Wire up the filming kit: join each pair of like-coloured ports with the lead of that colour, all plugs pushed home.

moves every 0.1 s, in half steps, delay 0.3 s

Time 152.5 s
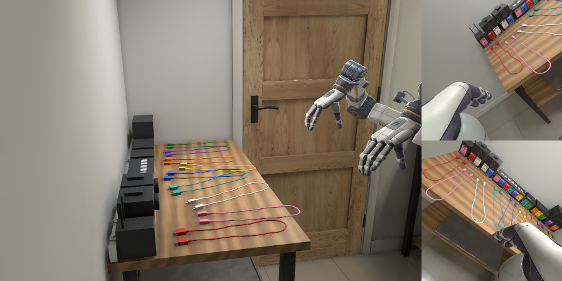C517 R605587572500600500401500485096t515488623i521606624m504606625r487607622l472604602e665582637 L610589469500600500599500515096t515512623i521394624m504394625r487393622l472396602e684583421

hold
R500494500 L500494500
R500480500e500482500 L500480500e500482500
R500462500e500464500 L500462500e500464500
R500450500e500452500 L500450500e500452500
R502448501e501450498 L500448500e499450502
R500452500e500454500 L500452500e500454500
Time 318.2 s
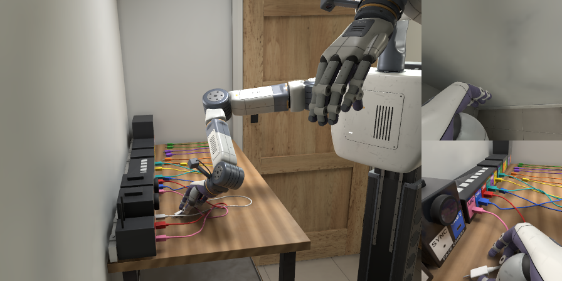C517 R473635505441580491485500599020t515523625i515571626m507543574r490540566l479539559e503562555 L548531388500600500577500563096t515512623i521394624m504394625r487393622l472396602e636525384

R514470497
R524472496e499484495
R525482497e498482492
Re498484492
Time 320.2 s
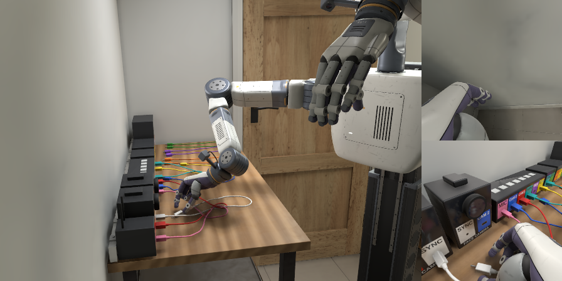C517 R472632503454580463437500578019t515523625i515571626m507543574r490540566l479539560e505555571 L548531388500600500577500563096t515512623i521394624m504394625r487393622l472396602e636526384

R500500500500500500500
R500504500t500506500i500493500
R498516499
R498524499i500493500
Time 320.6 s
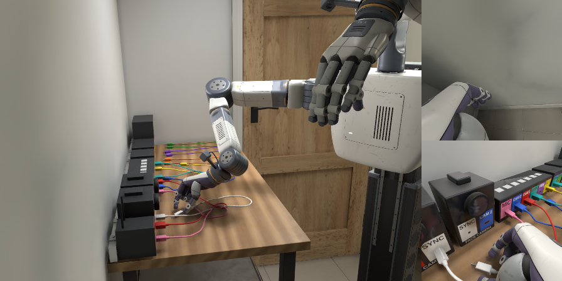C517 R472632503454580461435500576019t515523625i515571626m507543574r490540566l479539560e506555573 L548531387500600500577500563096t515512623i521394624m504394625r487393622l472396602e636526384

R499518497t500505500i501492500
R498510499t500505500i501493500
Ri501492500
Rt499505499i501492499
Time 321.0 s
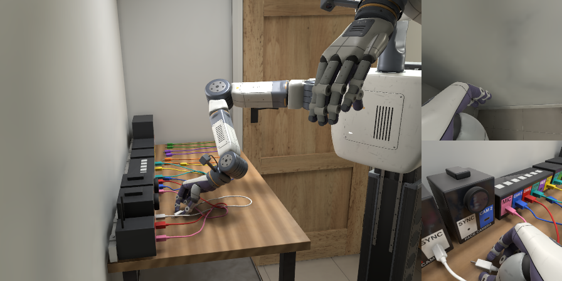C517 R472635503454580461435500576010t516528625i515564626m507543574r490540566l479539560e506556572 L548531388500600500577500563096t515512623i521394624m504394625r487393622l472396602e636526384

Rt499506500i501492499
R500504500t499507498i501492497l500500499
Rt500514495i502486494m500500497r500500497l501500498
Rt501520492i504480491l501500497
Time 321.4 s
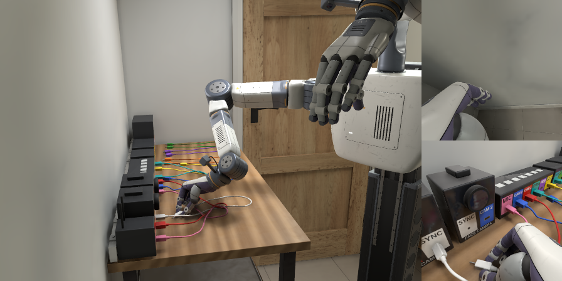C517 R472636503454580461435500576003t516532625i516557627m507543574r490540566l479539560e506557571 L548531388500600500577500563096t515512623i521394624m504394625r487393622l472396602e636526384

Rm500500497r500500497
Rt501520493m500500497r500500497l501500497
Rm500500497r500500497
R499494502m500500497r500500497l500500498
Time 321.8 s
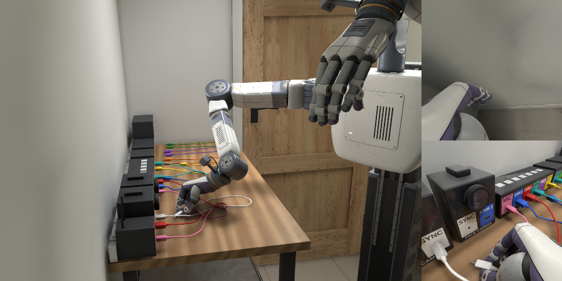C517 R472636502454580461435500576001t517533624i516555626m507544572r490540564l479539557e506557571 L548531388500600500577500563096t515512623i521394624m504394625r487393622l472396602e636526384

R499482502m500500497r500500497l500500498
R500472500500510500500t500516495i503484494m500500497l500500498
R501474498500524500500t500510497i502489496m500500497r500501497l500501498
R502480497500534500500i501490497m500500497l500501498e489492461
R502486497500536500500t501509498
